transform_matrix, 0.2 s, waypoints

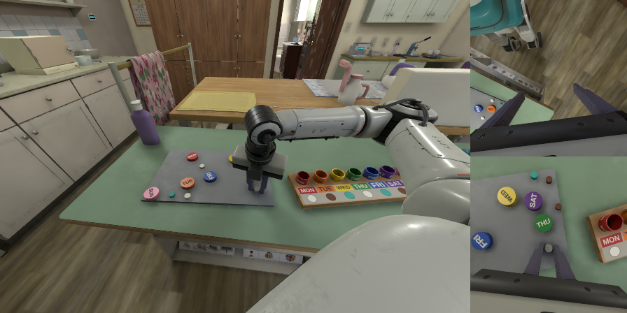R 381 -273 960, 13 -16 -98, -79 -62 0, 27. L 380 269 1183, 0 0 -100, 0 100 0, 128. Head -32 40. Camera 143 -44 1364, 65 -40 -64, -52 -85 0
right matrix: 0.605 -0.786 0.127 0.381 -0.769 -0.619 -0.159 -0.273 0.203 -0.001 -0.979 0.960; gripper: 0.027
left matrix: -1.000 0.000 -0.001 0.380 0.000 1.000 -0.001 0.269 0.001 -0.001 -1.000 1.183; gripper: 0.128
head: -0.550 0.698

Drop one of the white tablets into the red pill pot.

right matrix: 0.606 -0.786 0.127 0.381 -0.769 -0.619 -0.158 -0.273 0.203 -0.002 -0.979 0.960; gripper: 0.023
left matrix: -1.000 -0.002 -0.001 0.380 -0.002 1.000 -0.001 0.269 0.001 -0.001 -1.000 1.183
head: -0.547 0.701
